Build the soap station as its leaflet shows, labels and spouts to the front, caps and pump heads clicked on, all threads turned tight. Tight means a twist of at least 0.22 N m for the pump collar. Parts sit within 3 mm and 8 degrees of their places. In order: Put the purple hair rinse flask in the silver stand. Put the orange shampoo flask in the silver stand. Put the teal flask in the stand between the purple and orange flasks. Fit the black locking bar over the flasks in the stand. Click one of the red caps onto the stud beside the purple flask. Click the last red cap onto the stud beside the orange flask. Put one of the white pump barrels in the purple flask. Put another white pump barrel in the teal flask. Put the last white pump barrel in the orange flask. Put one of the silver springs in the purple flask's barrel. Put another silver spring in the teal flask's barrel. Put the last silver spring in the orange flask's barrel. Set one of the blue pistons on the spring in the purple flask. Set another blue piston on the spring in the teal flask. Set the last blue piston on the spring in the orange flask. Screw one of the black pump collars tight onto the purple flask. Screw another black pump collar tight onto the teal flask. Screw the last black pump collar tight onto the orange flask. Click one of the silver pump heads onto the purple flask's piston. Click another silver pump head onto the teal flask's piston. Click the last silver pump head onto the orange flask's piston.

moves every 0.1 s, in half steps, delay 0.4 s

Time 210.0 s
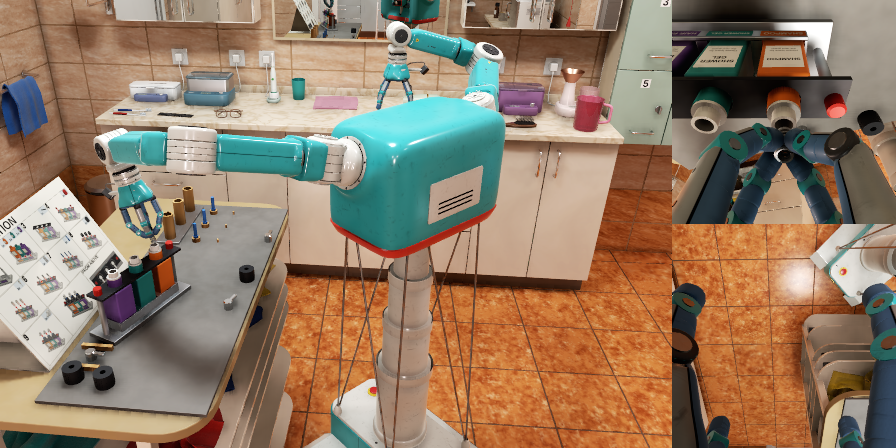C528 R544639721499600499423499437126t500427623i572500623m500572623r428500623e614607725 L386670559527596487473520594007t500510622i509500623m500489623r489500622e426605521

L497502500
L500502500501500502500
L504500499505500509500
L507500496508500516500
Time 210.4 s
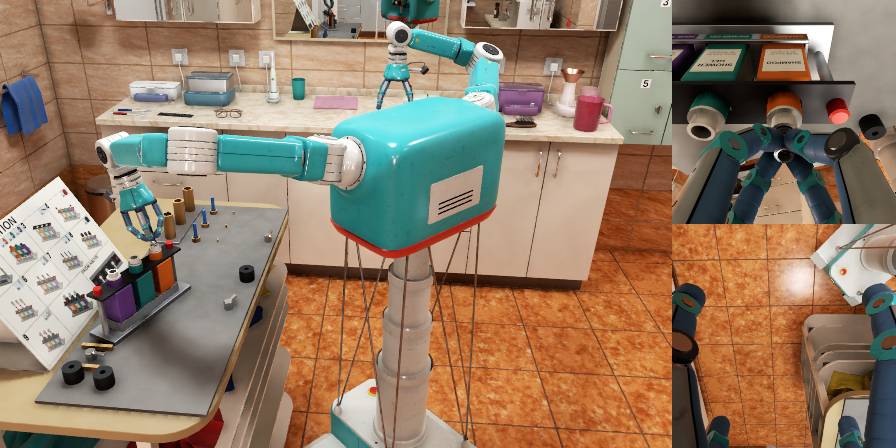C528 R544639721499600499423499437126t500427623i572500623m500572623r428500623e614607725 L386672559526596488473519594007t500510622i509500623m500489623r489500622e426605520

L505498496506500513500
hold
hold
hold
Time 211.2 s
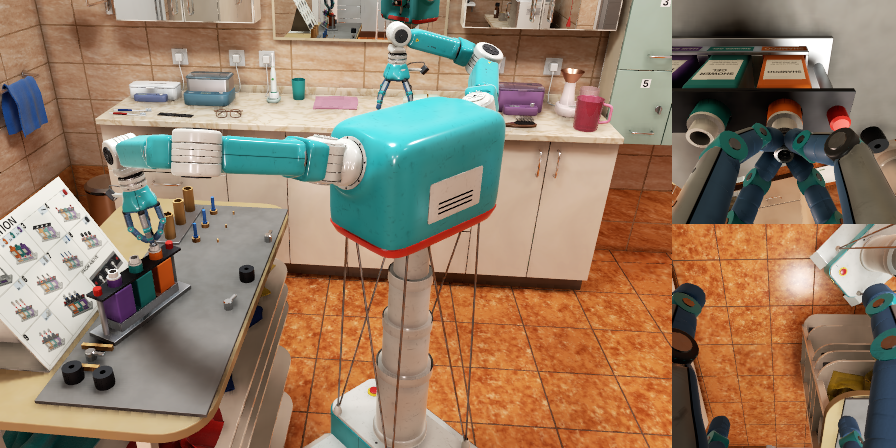C528 R543639721499600499423499437126t500427623i572500623m500572623r428500623e614607725 L386673559518598492472513595007t500510622i509500623m500489623r489500622e429604516

L511500494512500524500t500496498i494500497m500506497r506500497
Lt500501500i501500500m500499500r499500500
Lt500502500i502500500m500498500r498500500
Lt500503500i503500500m500497500r497500500
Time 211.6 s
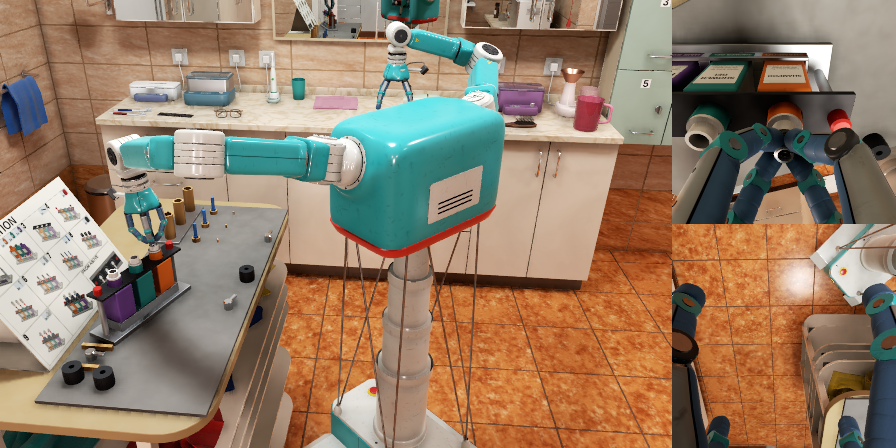C528 R543639722500600499423499437126t500427623i572500623m500572623r428500623e614607725 L387674558509599495471507595007t500510622i509500623m500489623r489500622e431604514

Lt500504499i504500499m500496499r496500499
L503496497t500506500i507500500m500495500r494500500
Li506500500r496500500
hold
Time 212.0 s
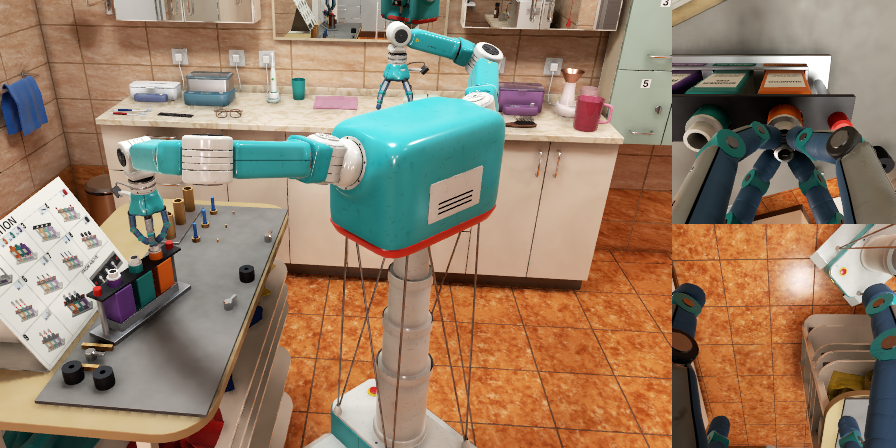C528 R543639722499600499423499437126t500427623i572500623m500572623r428500623e614607725 L387674558502600499471502596012t500512623i512500624m500487623r487500623e436604509

hold
L502494499m500499500
L502480499
L501468507
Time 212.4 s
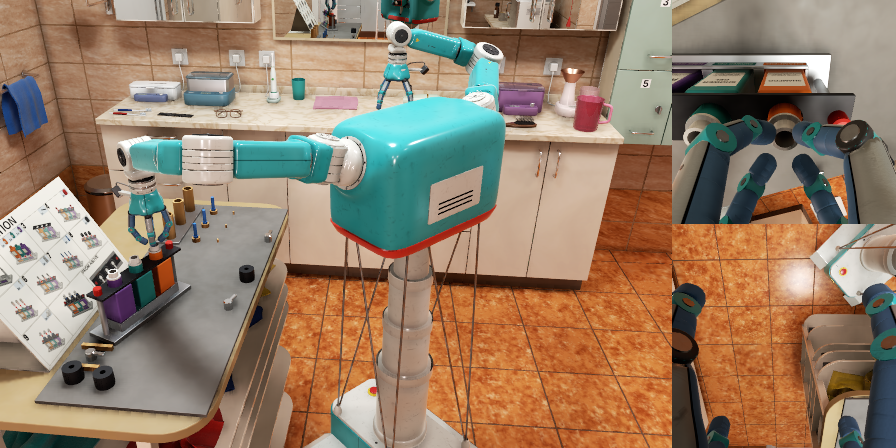C528 R544639721499600499423499437126t500427623i572500623m500572623r428500623e614607725 L387674558502600499471502596022t500518623i518500623m500483623r482500623e436604509

L505474537
L509492570i499500500m500501500
L510516598501500502500t500496499i493500498m500506498r505500498
L512532612t500501500i499500500m500501500r499500500
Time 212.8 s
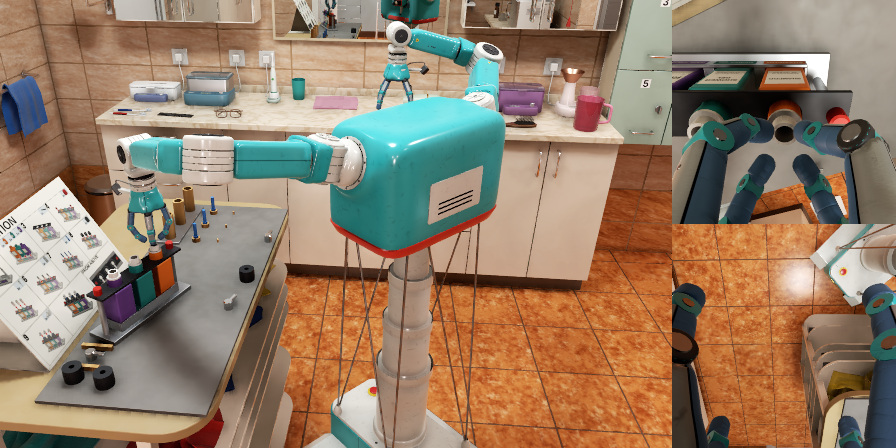C528 R544639721499600499423499437126t500427623i572500623m500572623r428500623e614607725 L387671558502600499471502596023t500518623i519500623m500482623r482500623e436604509

L514538615t500497499i495500498m500504498r504500499
L513540616501500502500t500501501i502500501m500498501r499500501
L513540616r499500501
L514540615503500503500i503500501
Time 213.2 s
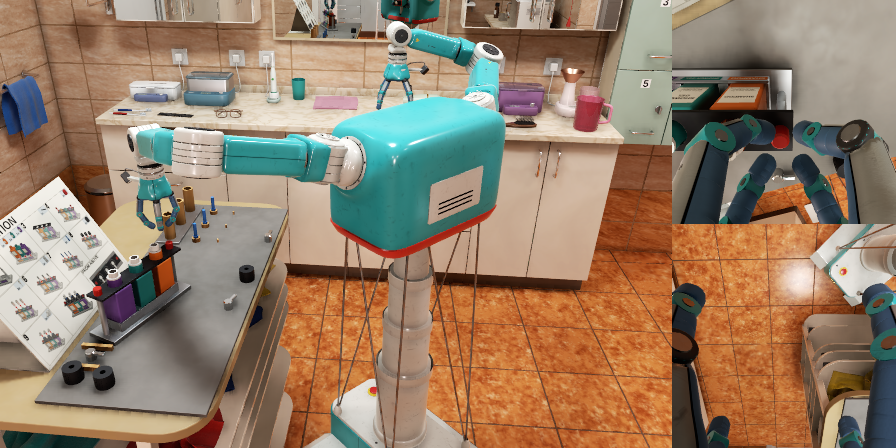C528 R544639721499600499423499437126t500427623i572500623m500572623r428500623e614607725 L389672575502600499471501596020t500517622i516500623m500484622r483500622e430604516

L514540615e465514606
L513538614
L514534605
L513534588
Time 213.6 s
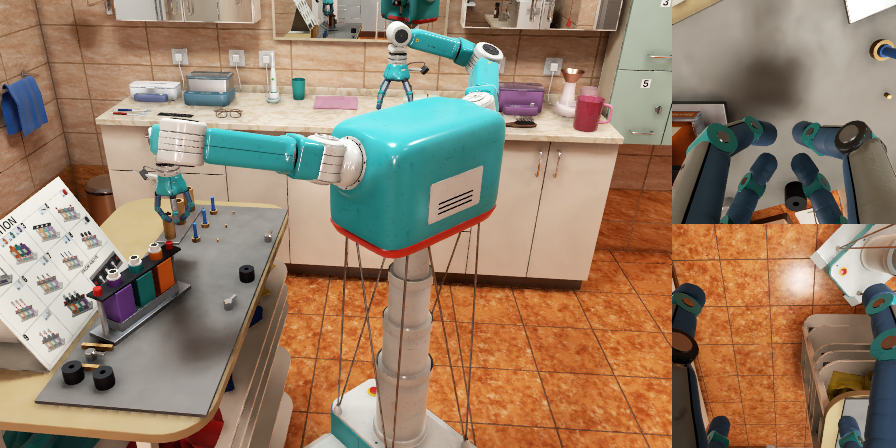C528 R544639721499600499423499437126t500427623i572500623m500572623r428500623e614607725 L391681601501600500471501596021t500517623i516500623m500483623r483500623e418605535

L506534552
L502532519501500502500
L501520502
hold
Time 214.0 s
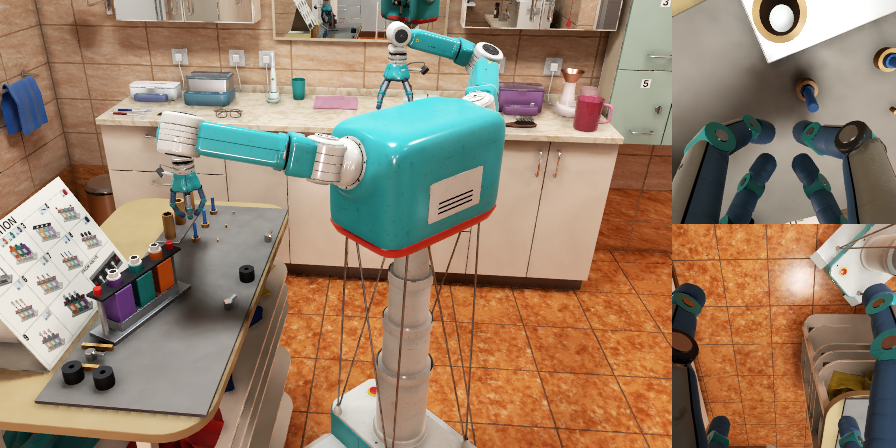C528 R544639722499600499423499437126t500427623i572500623m500572623r428500623e614607725 L394690625501600500471500596022t500518623i518500623m500483623r482500623e412610558

hold
hold
hold
hold
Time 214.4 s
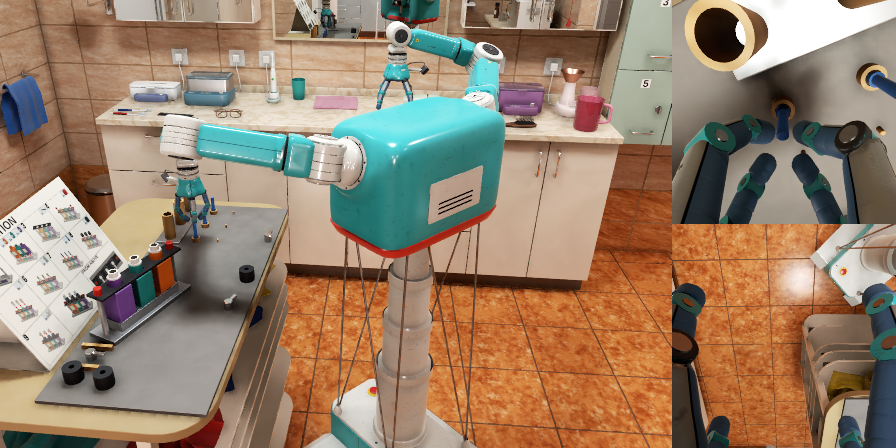C528 R544639721499600499423499437126t500427623i572500623m500572623r428500623e614607725 L394696630500600500470500596022t500518623i518500623m500483623r482500623e411614566

L500506497
L500518497
L500524497
L500520497t500495500i496500500m500504500r504500500
L502512499t500494500i495500500m500505500
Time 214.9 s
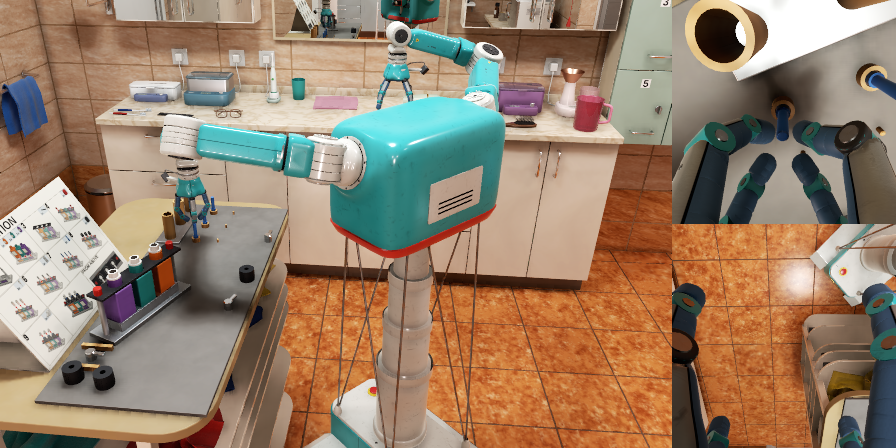C528 R544639721499600499423499437126t500427623i572500623m500572623r428500623e614607725 L394696630500600500470500596022t500518623i518500623m500483623r482500623e411614566

Lt500494500i495500500r505500500
Lt500494500i495500500m500505500r505500500
Lt500494500i495500500m500505500r505500500
Lt500494500i494500500m500505500r505500500
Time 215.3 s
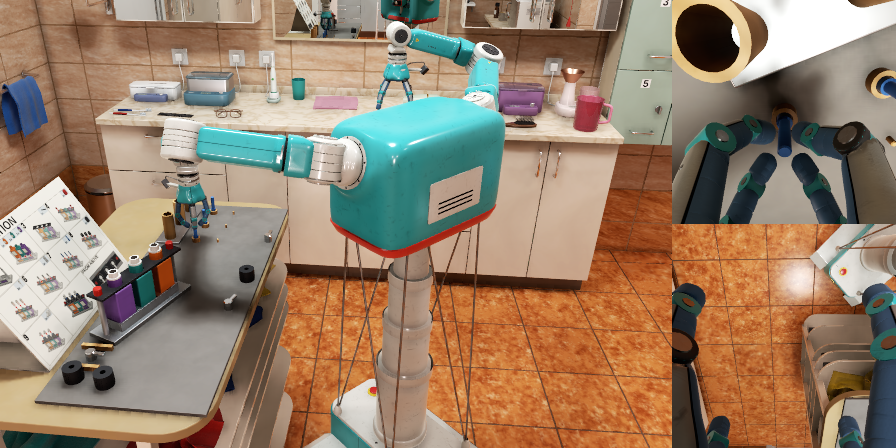C528 R544639721499600499423499437126t500427623i572500623m500572623r428500623e614607725 L394701630500600500470500596018t500516623i516500623m500484623r484500623e410616566

Lt500499500i494500500m500501500r505500500
Lt500497499i498500499m500503499r502500499
Lt500491495i490500494m500512493r510500494
L502496499t500485491i482500488m500520488r518500488
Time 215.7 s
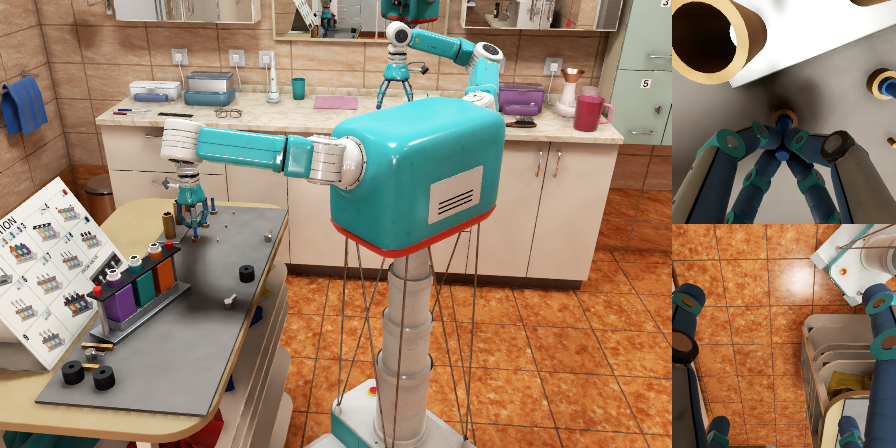C528 R544639721499600499423499437126t500427623i572500623m500572623r428500623e614607725 L394701630500600500470500596007t500509624i511500624m500488624r489500623e410617567

L502480499t500482488i477500483m500525483r523500484
L500460497t500483489i478500485r522500485
L497434487t500484490r521500486
L493416469m500524484
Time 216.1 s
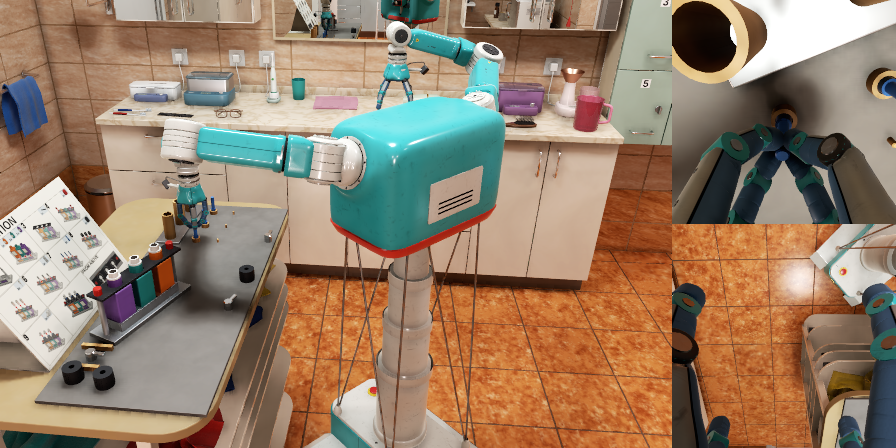C528 R544639721499600499423499437126t500427623i572500623m500572623r428500623e614607725 L394701630500600500470500596005t500508624i509500624m500489624r490500623e410617567

L486414439
L482426411
L477444393
L475456384
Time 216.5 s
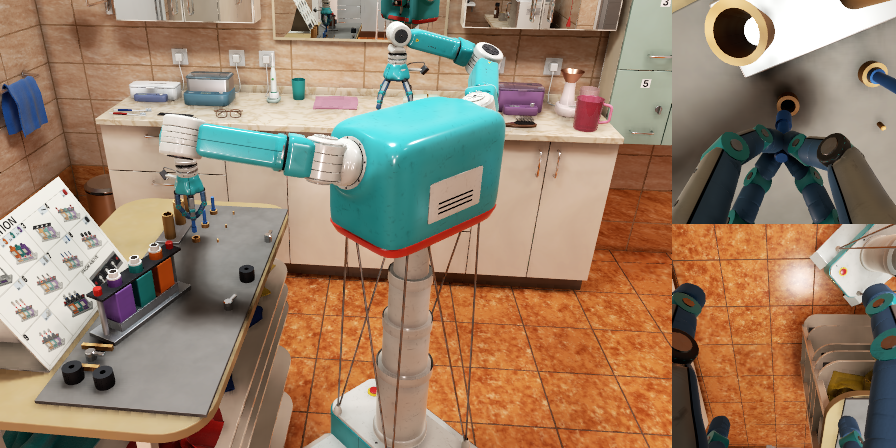C528 R544639722499600499423499437126t500427623i572500623m500572623r428500623e614607725 L394691628500600500471500596004t500506623i508500623m500489623r491500622e411613564

L476462383
L475464381
L475464381
L475464381
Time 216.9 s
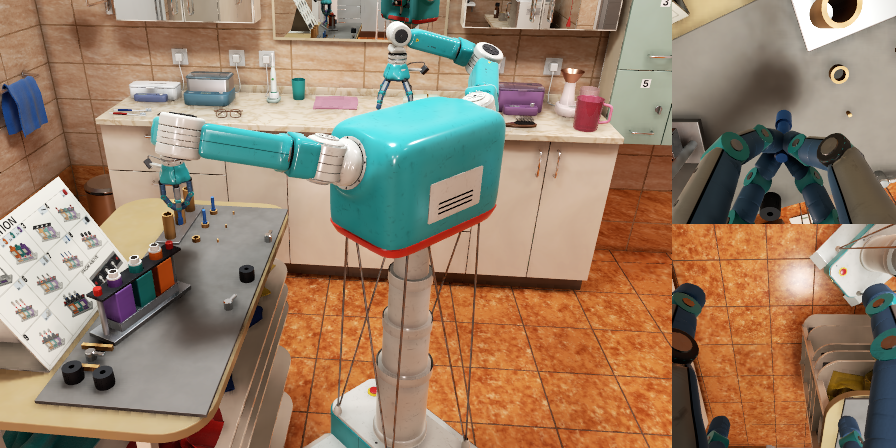C528 R544639721499600499423499437126t500427623i572500623m500572623r428500623e614607725 L389677608500600501471499596004t500506623i508500623m500489623r491500622e414606546

L475462381
L476464383
L475464381
L475464381e539508456
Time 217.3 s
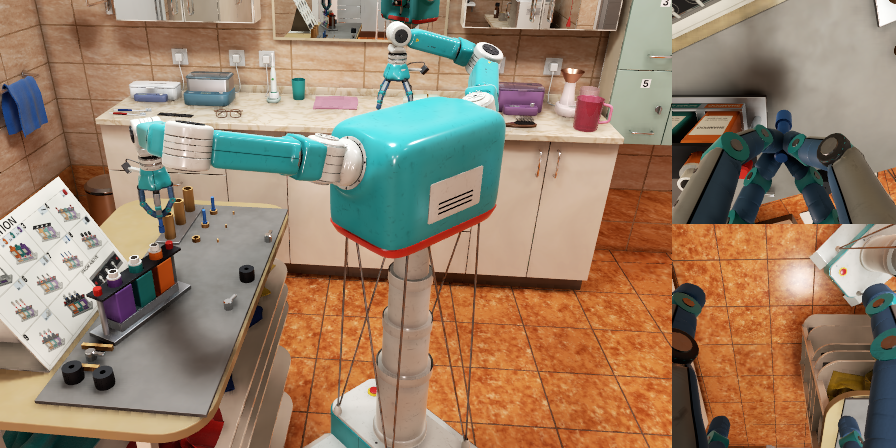C528 R544639721499600499423499437126t500427623i572500623m500572623r428500623e614607725 L384670582500600501471499596004t500506623i508500623m500489623r491500622e423604526

L475462381
L476466385t500485490i479499486r521499486
L478482394497500500500i479499486r521499486
L482498414i479499486r521499486
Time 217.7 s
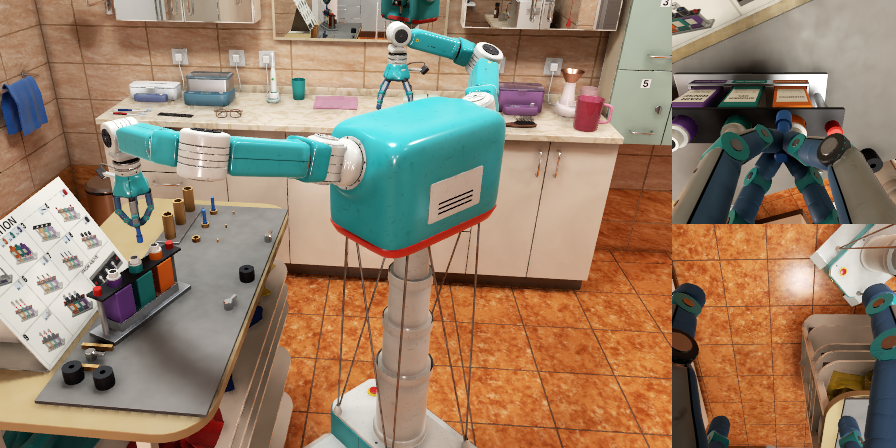C528 R544639721499600499423499437126t500427623i572500623m500572623r428500623e614607725 L379662556500600501471499596004t500506623i508500623m500489623r491500622e433603512

L489518449i479499486r521499486
L496530483i479498486r521498486
L500522497i479498486m500525483r521498486
Li479498486r521498486
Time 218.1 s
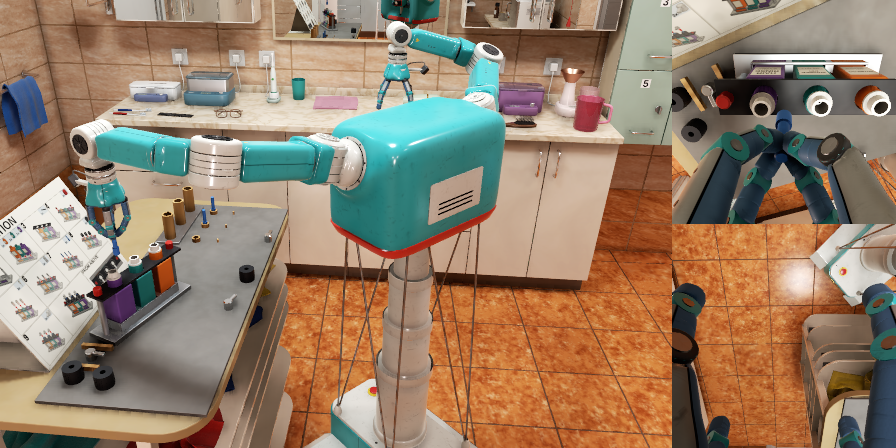C528 R544639721499600499423499437126t500427623i572500623m500572623r428500623e614607725 L374657532500600500471500596004t500506623i508500623m500489623r491500622e440604505

Li479498486r521498486
Li479498486r521498486
Li479498486r521498486
L500500503497500500500i479498486r521498486
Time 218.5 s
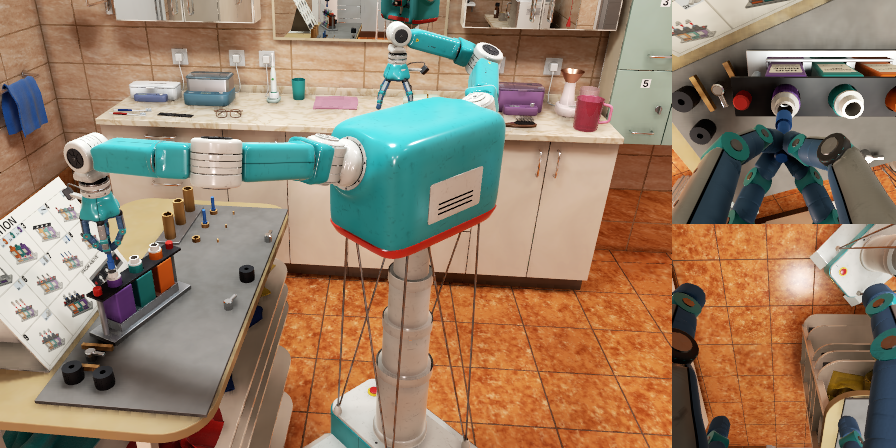C528 R544639721499600499423499437126t500427623i572500623m500572623r428500623e614607725 L373662528500600500471500596004t500506623i508500623m500489623r491500622e440604505

L498504504495500497500i479498486r521498486
L500508503i479498486r521498486
L500508500t500485491i479498486r521498486
L502510499i479498486m499525483r521498486
L502512499i479498486m499525483r521498486
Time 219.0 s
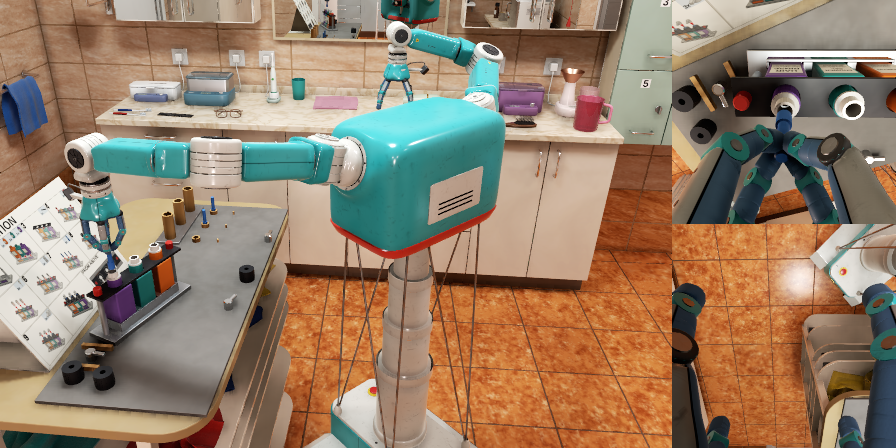C528 R544639721499600499423499437126t500427623i572500623m500572623r428500623e614607725 L373662529500600498471502596004t500506623i508500623m500489623r491500622e440604505

Li479498486m499525483r521498486
Li479498486m499525483r521498486
Li479497486m499525483r521497486
Li479497486m499525483r521497486
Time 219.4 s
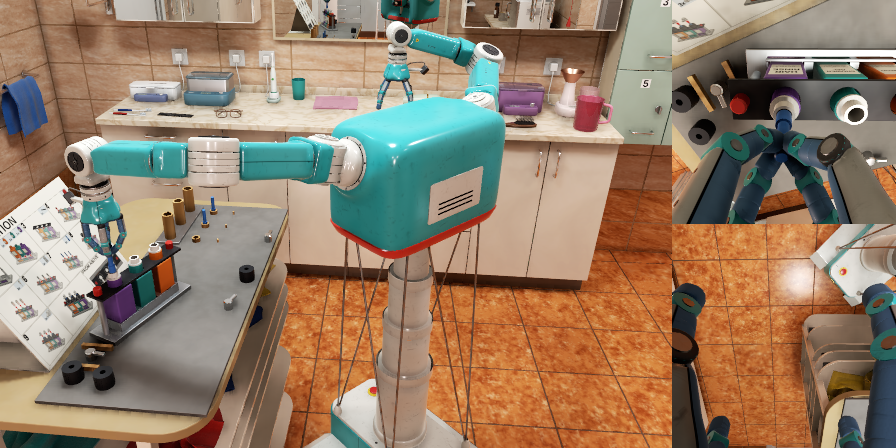C528 R544639721499600499423499437126t500427623i572500623m500572623r428500623e614607725 L373665529501600498471503596004t500507623i508500623m500489623r491500622e439604506

L502500499i479497486m499525483r521497486
L502508499i479497486m499525483r521497486
L500516497i479497486m499525483r521497486
L500516500i480497486m499525483r521497486
L500514500t500489493i484498490m499520488r516498490
Lt500496498i494499497m500507497r506499497
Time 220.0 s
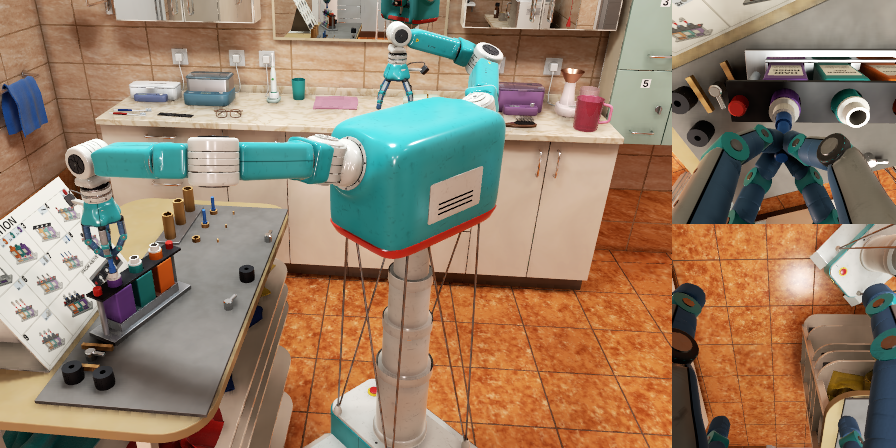C528 R544639721499600499423499437126t500427623i572500623m500572623r428500623e614607725 L372666529501600498471503596004t500507623i508500623m500489623r491500622e439604506

Lt500501500i501500500m500499500r499500500
Lt500502500i502500500m500498500r498500500
Lt500503500i503500500m500497500r497500500
Lt500504499i504500499m500496499r496500499
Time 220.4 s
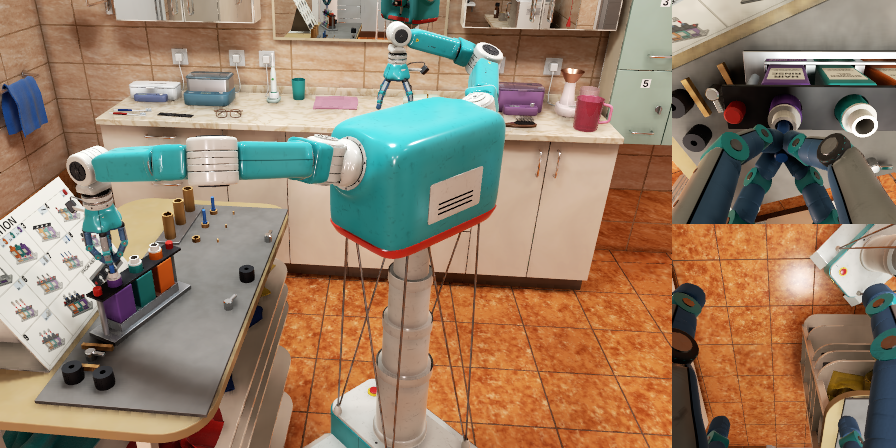C528 R544639721499600499423499437126t500427623i572500623m500572623r428500623e614607725 L372670529502600497471503596004t500507623i508500623m500489623r491500623e438604507

Lt500509500i508500500m500493500r492500500
Li506500500m500496499r494500500
Lt500505500m500498500r497500501
hold
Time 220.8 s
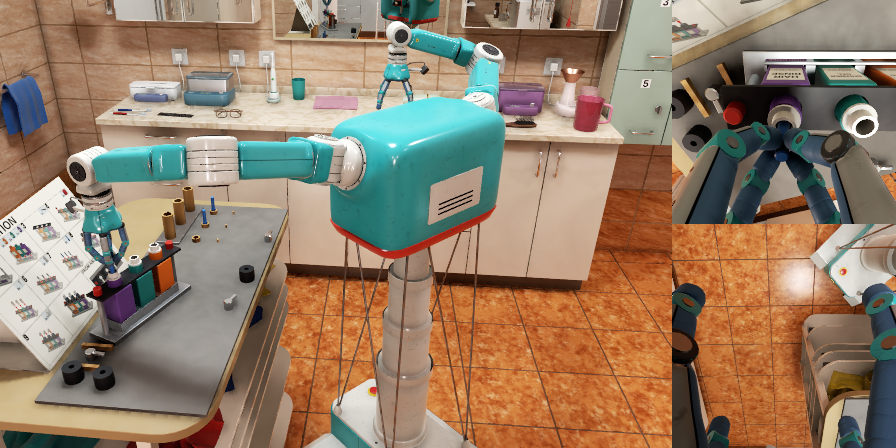C528 R544639721499600499423499437126t500427623i572500623m500572623r428500623e614607725 L372670529502600498471503596010t500510624i511500623m500486624r488500623e438604507

L502496499
L502480499
L502462506
L506452529
L511454558
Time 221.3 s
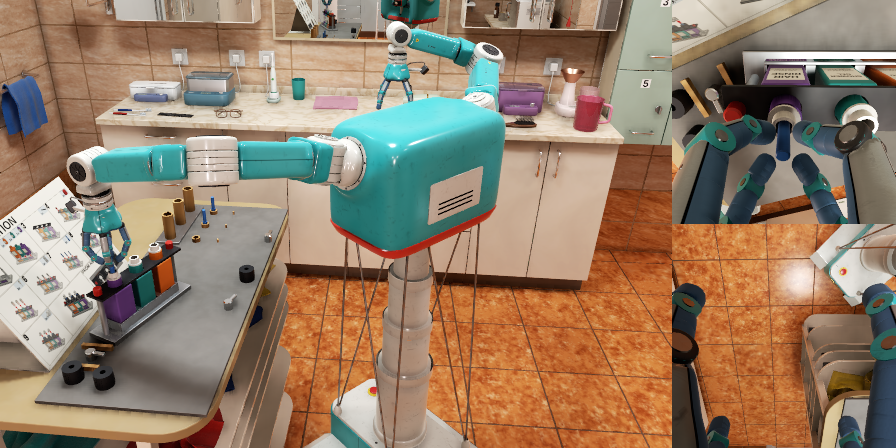C528 R544639721499600499423499437126t500427623i572500623m500572623r428500623e614607725 L372670529501600498471503596022t500518623i517500623m500482623r482500623e438604507

L518482589r499500500
L523514610
L525530619500500500500
L524532617
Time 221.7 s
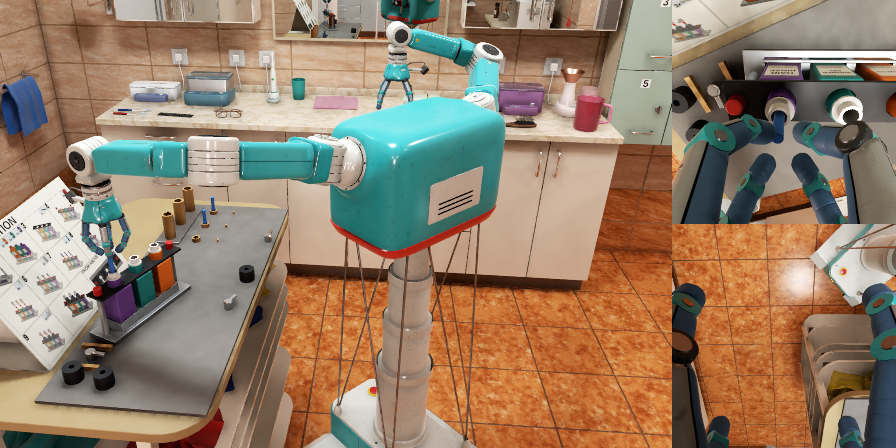C528 R544639721499600499423499437126t500427623i572500623m500572623r428500623e614607725 L373663531501600498471503596022t500518623i518500623m500482623r483500623e439604506

L525532619503500500500
L525530616
L525530616e458496565
L525530619501500502500e459496573
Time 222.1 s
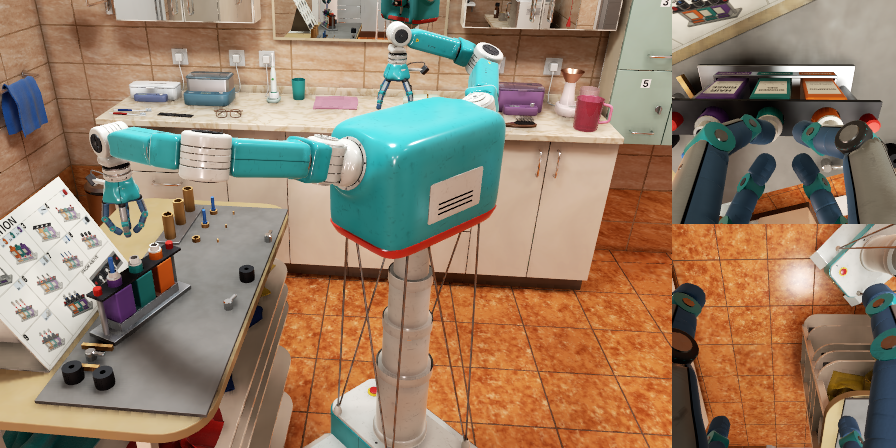C528 R544639721499600499423499437126t500427623i572500623m500572623r428500623e614607725 L377664554501600497471503596022t500518623i518500623m500482623r482500623e433603512

L524528620503500503500
L527534618
L525532619503500500500
L525530616
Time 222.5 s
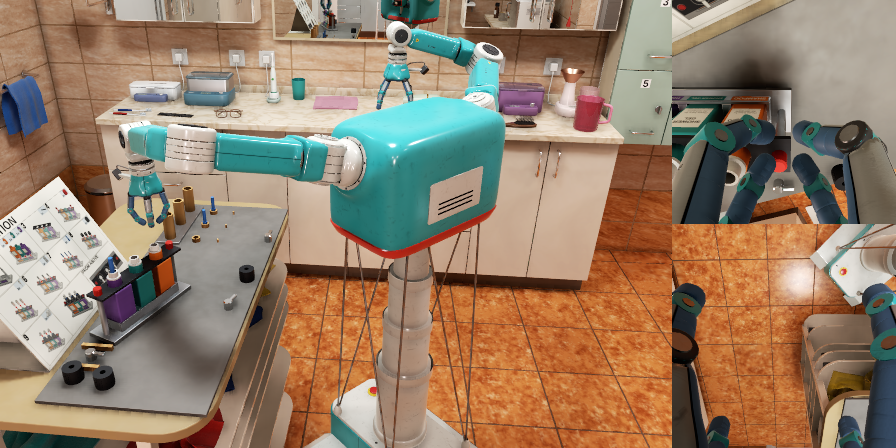C528 R544639721499600499423499437126t500427623i572500623m500572623r428500623e614607725 L382672580502600498471503596022t500518623i518500623m500482623r482500623e424604524

L525528616
L527530618501500502500e487516607
L525532616e495520610
L525530616e503524611
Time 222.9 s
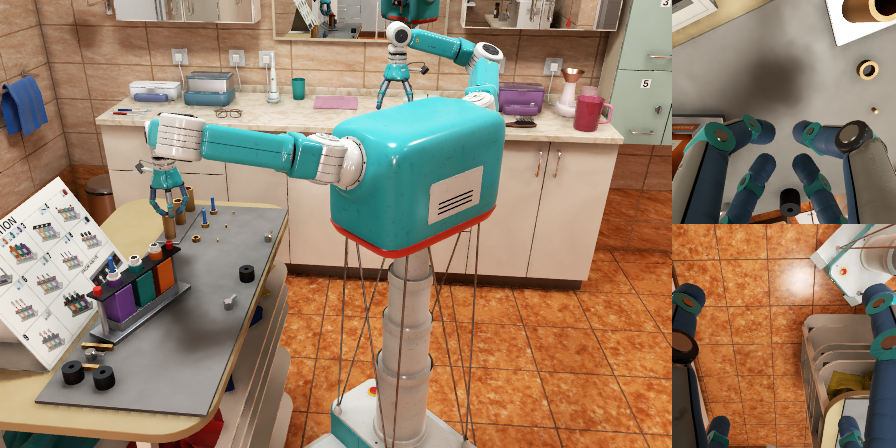C528 R544639721499600499423499437126t500427623i572500623m500572623r428500623e614607725 L387679606501600499471501596022t500518623i518500623m500482623r482500623e415605544

L524526605
L521526589
L513530554
L505532519
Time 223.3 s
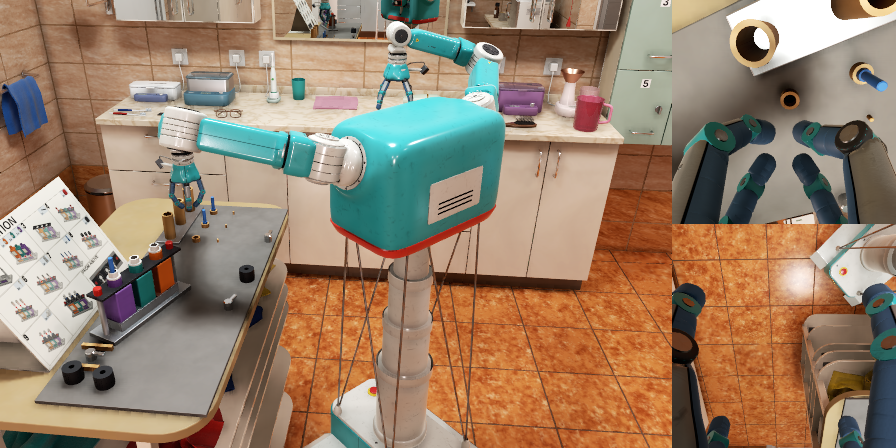C528 R544639721499600499423499437126t500427623i572500623m500572623r428500623e614607725 L392686632500600499471501596022t500518623i518500623m500482623r482500623e412610567

L501520502
hold
hold
hold
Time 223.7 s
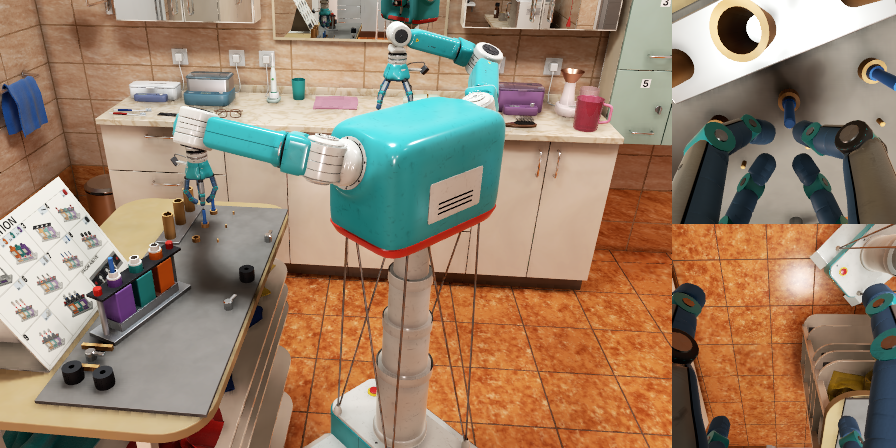C528 R544639722499600499423499437126t500427623i572500623m500572623r428500623e614607725 L396693651501600499470501596022t500518623i518500623m500482623r482500623e414616586

hold
hold
hold
hold
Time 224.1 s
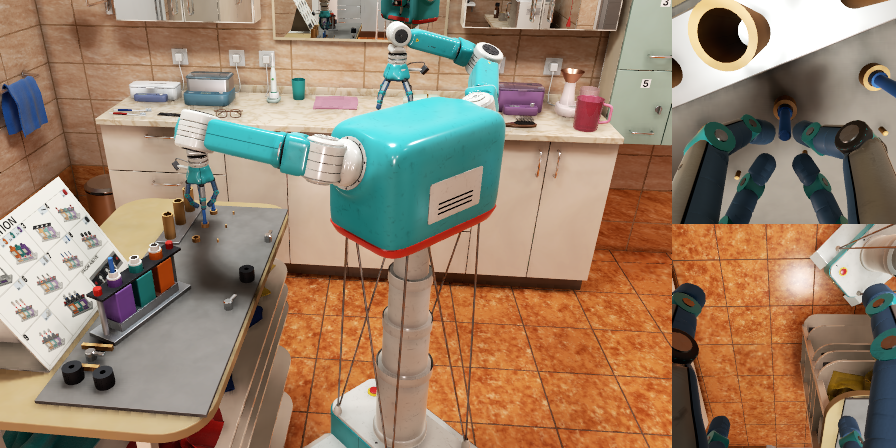C528 R544639721499600499423499437126t500427623i572500623m500572623r428500623e614607725 L396696652500600499470501596022t500518623i518500623m500482623r482500623e414618587

L502506499
L502516499
L502522499
L500522500t500496500i496500500m500504500r505500500
L502514499t500495500m500505500
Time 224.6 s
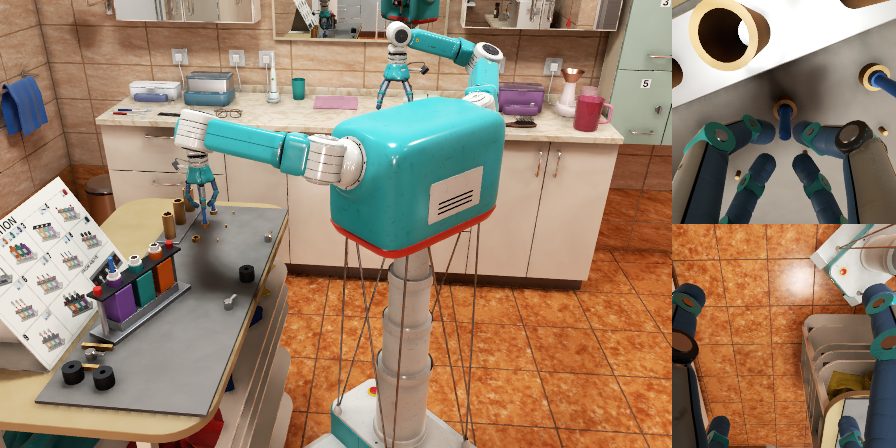C528 R544639721499600499423499437126t500427623i572500623m500572623r428500623e614607725 L396696652500600499471501596022t500518623i518500623m500482623r482500623e414618587

Lt500495500i495500500m500505500r506500500
L502498499t500495500i495500500m500506500r506500500
Lt500495500i495500500m500506500r506500500
Lt500495500i495500500m500506500r506500500
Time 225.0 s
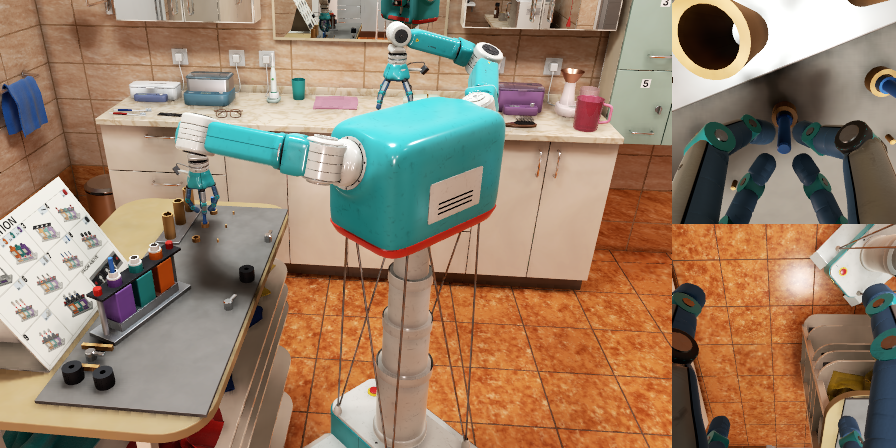C528 R544639721499600499423499437126t500427623i572500623m500572623r428500623e614607725 L396701652500600499470501596021t500517623i517500623m500483623r482500623e414620588

Li495500500r506500499
Lt500496498i495500498m500506497r506500497
Lt500491494i486500492m500515491r515500491
Lt500485490i479500485m500523484r522500484
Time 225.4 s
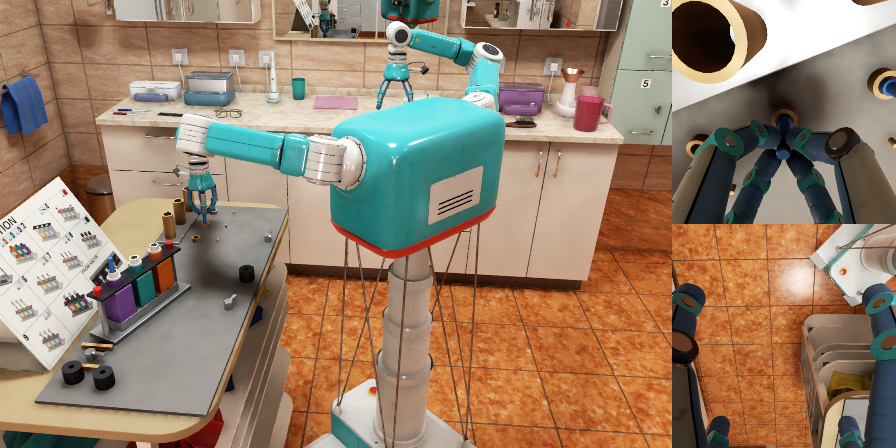C528 R544639721499600499423499437126t500427623i572500623m500572623r428500623e614607725 L396701652500600499470501596009t500511623i512500623m500489624r489500624e414621588

Lt500484489i478500484m500524483r523500483
L500486497t500485490m500523484r522500484
L500470497
L498454481i479500486r522500485
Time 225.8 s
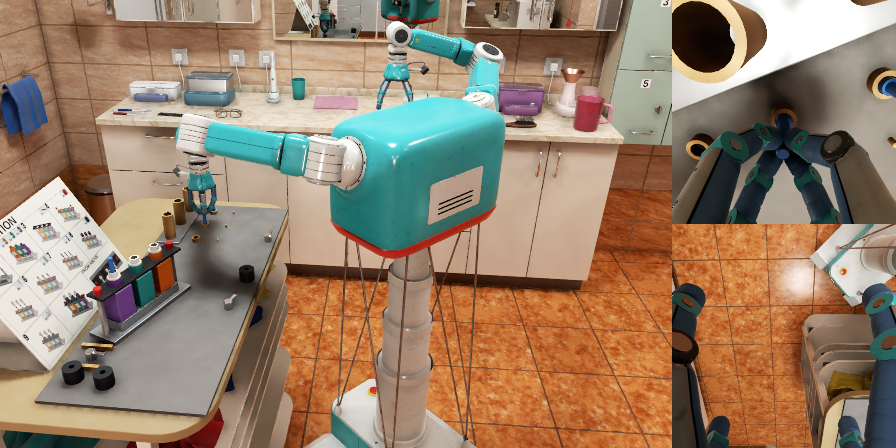C528 R544639721499600499423499437126t500427623i572500623m500572623r428500623e614607725 L396701652500600499470501596005t500509624i510500624m500490624r491500624e414621588

L494444451
L488442419
L483446395
L482452386
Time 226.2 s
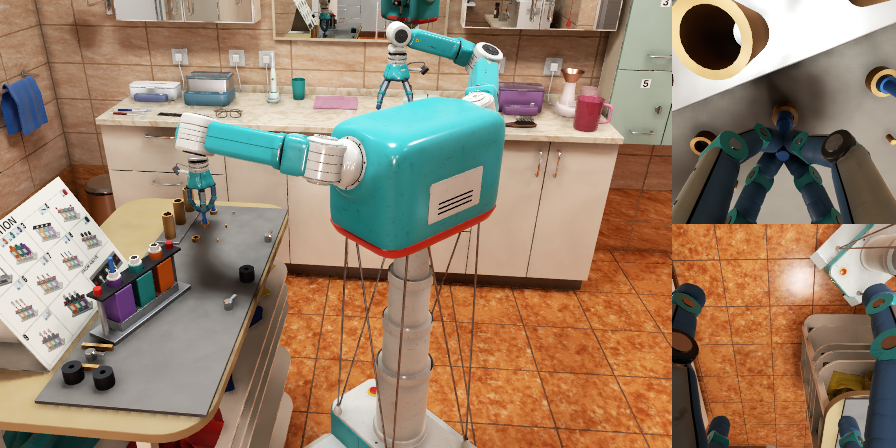C528 R544639721499600499423499437126t500427623i572500623m500572623r428500623e614607725 L396699652500600499471501596004t500508623i509500623m500491623r492500623e414619587

L482454383
L482456380
L482454380
L482454380
